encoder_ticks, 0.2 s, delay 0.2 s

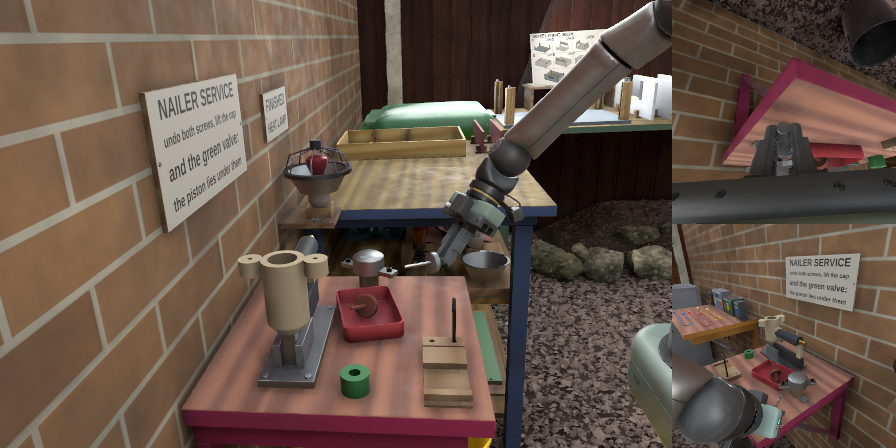R joints 99 41 47 116 19 35 -109, 376 -329 43, 55 33 -77, -53 85 -2, 12. Torso joints 384. Camera 429 643 441, 15 -94 -32, -99 -13 -6
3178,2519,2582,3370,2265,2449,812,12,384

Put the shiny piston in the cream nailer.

3202,2373,2713,3449,2237,2373,712,0,384
